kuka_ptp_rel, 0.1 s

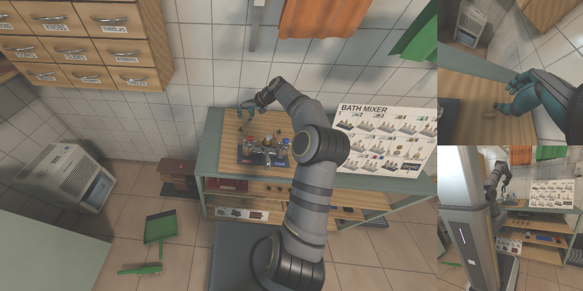R joints 13 42 21 65 21 57 -63, 604 96 903, -4 2 -100, 56 83 0, 30, tips 12 18 104, 18 61 105, 3 61 105. Torso joints 438. Base. Camera 16 166 1405, 63 6 -77, 9 -100 0

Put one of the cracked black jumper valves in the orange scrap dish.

PTP_REL {A1 -1.21, A2 3.50, A3 -0.58, A4 -3.13, A5 -0.64, A6 -1.20, A7 0.27}
GRIP(30.9)
